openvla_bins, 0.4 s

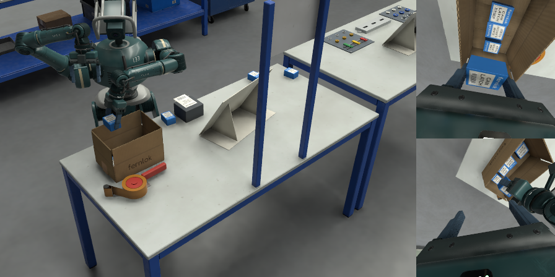R -527 -255 2079, 2 94 33, 100 -1 -2, 100. L -425 -74 2129, -23 87 44, 61 48 -63, 72. Base. Camera 1468, -1 -80 -60

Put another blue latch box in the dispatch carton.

96 148 154 129 207 189 231 116 146 116 128 128 128 138 128 128 128
